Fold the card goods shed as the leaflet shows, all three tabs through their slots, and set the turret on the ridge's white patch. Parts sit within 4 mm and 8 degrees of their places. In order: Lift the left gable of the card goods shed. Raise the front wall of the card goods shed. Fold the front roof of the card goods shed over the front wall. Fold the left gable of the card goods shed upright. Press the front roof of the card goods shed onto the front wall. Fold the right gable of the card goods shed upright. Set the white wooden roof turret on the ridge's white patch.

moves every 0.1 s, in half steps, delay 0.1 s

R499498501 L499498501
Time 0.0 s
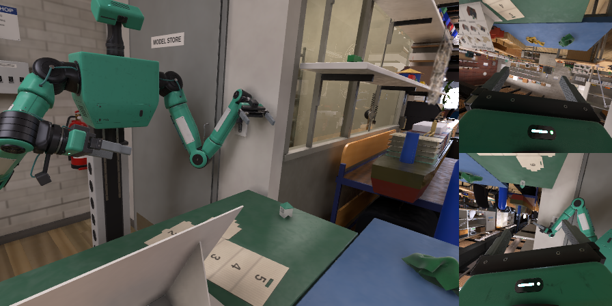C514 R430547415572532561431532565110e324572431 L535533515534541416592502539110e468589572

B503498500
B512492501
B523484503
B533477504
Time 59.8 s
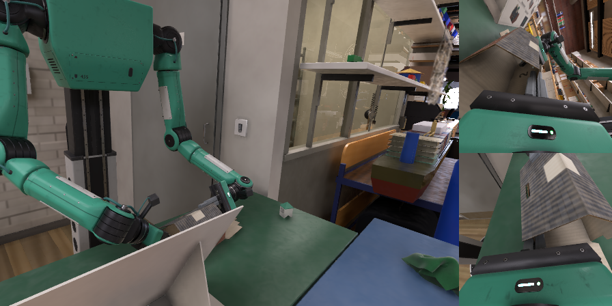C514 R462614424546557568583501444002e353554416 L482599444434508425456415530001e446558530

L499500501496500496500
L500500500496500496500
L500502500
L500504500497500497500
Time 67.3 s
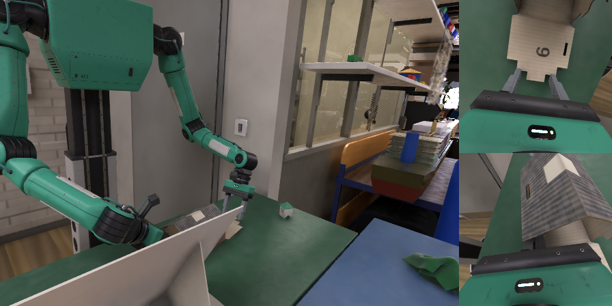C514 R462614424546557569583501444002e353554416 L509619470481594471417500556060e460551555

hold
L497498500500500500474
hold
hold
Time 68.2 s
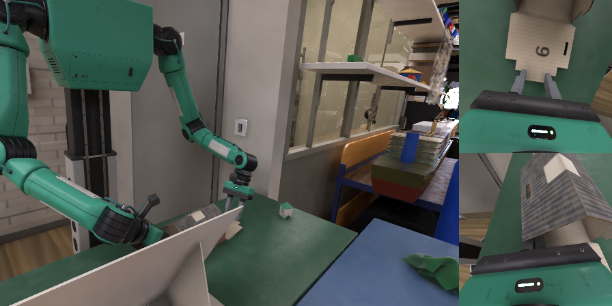C514 R462614424546557568583501444002e353554416 L509619470481594472418500557039e460551555

L486432485
L480426475
L474430467e499506484
L469436458
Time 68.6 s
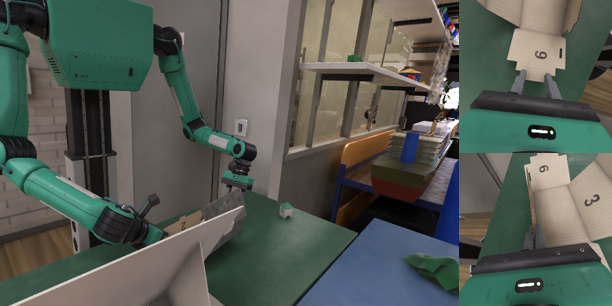C514 R462614424546557568583501444002e353554416 L507607467481594472418500557040e461551556

L465444451
L462454448
L464464449
L466476455
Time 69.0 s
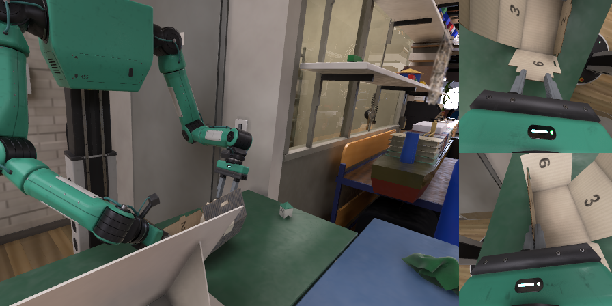C514 R462614424546557568583501444002e353554416 L500595457481594472417500556040e461552550

L473484462
L477490469
L481494477
L482496478
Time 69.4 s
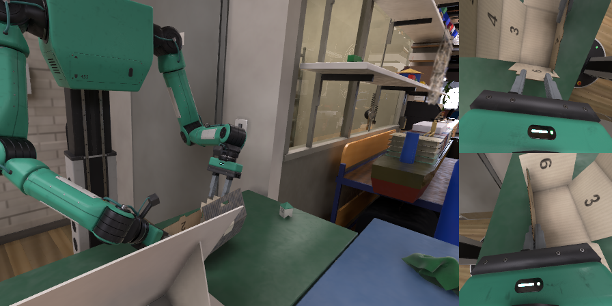C514 R462614424546557568583501444002e353554416 L495591449481594472417500556039e460553544

L484498480e489506480
L488498484
L490498490
hold
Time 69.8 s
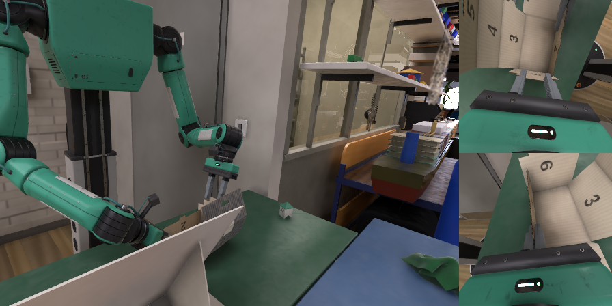C514 R462614424546557568583501444002e353554416 L492591445481594472418500557039e459554540

hold
hold
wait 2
L496500498500500500515
hold
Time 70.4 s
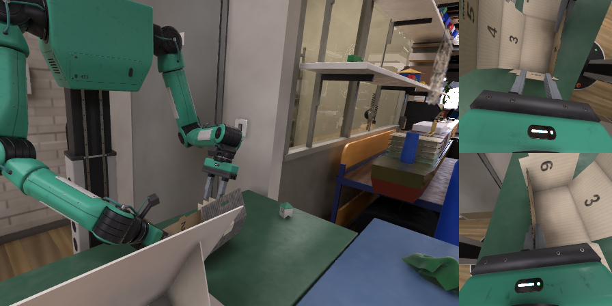C514 R462614424546557568583501444002e353554416 L491591444481594472417500557039e459554540

hold
hold
R496500504499502501500 L500498503
R494498508499504501500 L501498504500504500500
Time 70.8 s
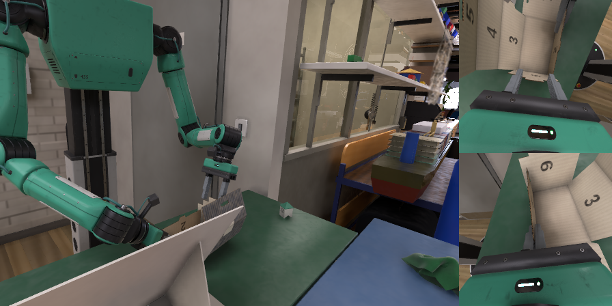C514 R462614424546557568582501443002e353554416 L491591444481594472418500557054e458555539

R491496514499510501500 L503498506500512500500
R488496519499516501500e469510531 L505500506499518499500
R486498524500522500500 L505500506499522499500
R486498526500524500500 L504500507500524500500
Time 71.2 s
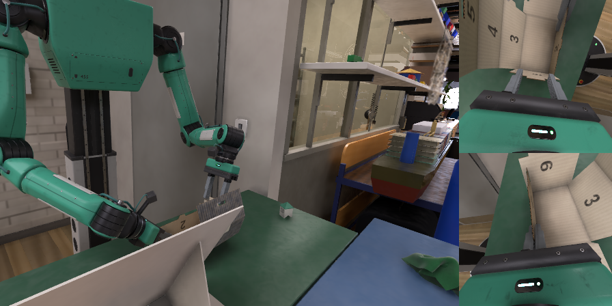C514 R461614427552557563577501436002e348556420 L492592444478594474424500564054e461554540

R485498525500524500500 L504500504500524500500
R486500526500524500500 L503500500500524500500
R488500525500524500500 L500498497500524500500
R488500525500524500500 L499498496500522500500
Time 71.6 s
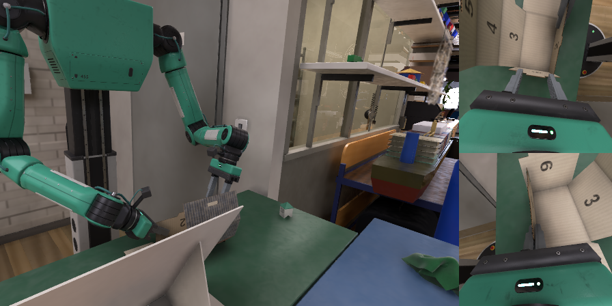C514 R458614433563557553564501423002e338558429 L493592445474594478437500577054e467552540

R489500521499520499500 L497498497500518500500
R492502515500512500500 L497498497501514499500
R497502508500506500500 L499498499501508499500
hold
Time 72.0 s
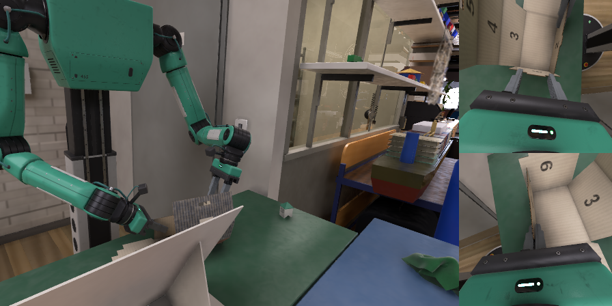C514 R457614436569557545553501415002e332558438 L493592444471594482447500585054e470550538

R499500501499502501500
hold
hold
hold
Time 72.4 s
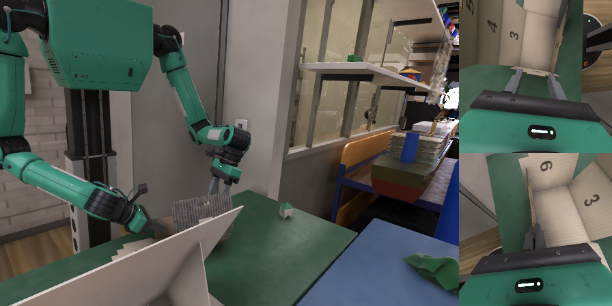C514 R456614436570557544552501415002e331558439 L493592444471594482447500585054e471550537

L500504500
L501510501500500500477
L501508501
hold
hold
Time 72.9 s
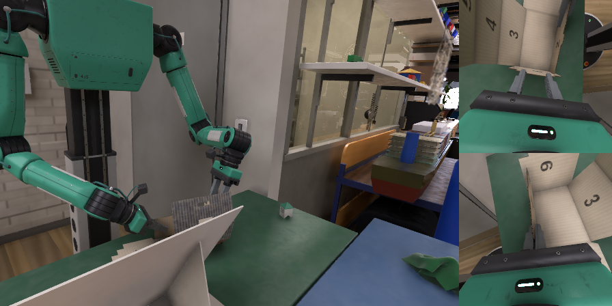C514 R457614436570557544552501415002e332558439 L493593444471594482447500585039e471550537

L500500500500500500500
L501500501499500501500
L503500503496500504500
L504500504496500507500
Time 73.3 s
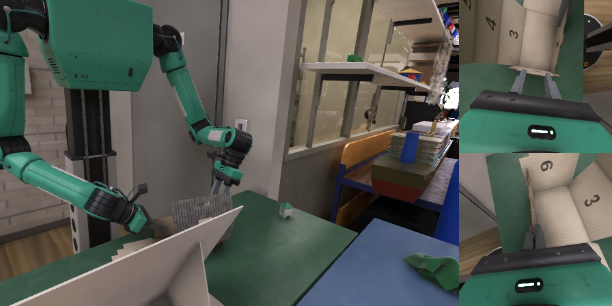C514 R457614436570557543552501415002e332558439 L494593444470593481447500585039e471550538

L507500504496500507500
L507500504496500507500
L505500506496500507500
L503500503
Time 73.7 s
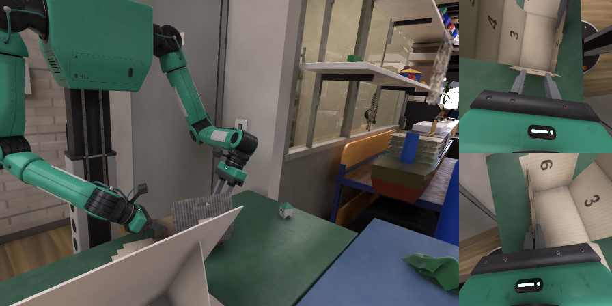C514 R457614436570557543552501415002e331558439 L496593445464591478448500585039e471550538

Le494504497
hold
hold
hold
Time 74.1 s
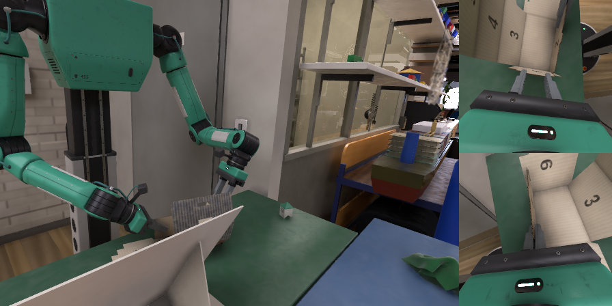C514 R457614436570557543552501415002e331559439 L496593446463590477448500585039e471550538

R497500500501498501529
hold
hold
hold
R494494500 L499500501
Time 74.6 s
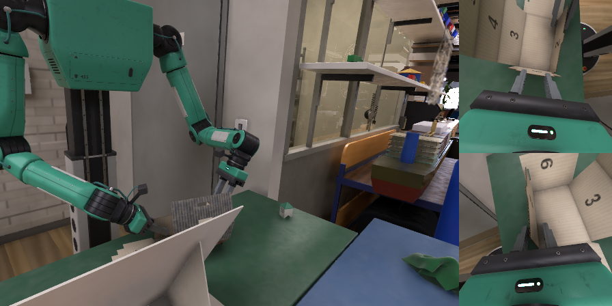C514 R456614436569557544553502415031e332559439 L496593446463590477448500585039e471550538

R486488494
R477474481500500497500
R470456468500498494500
R476446457502496487505
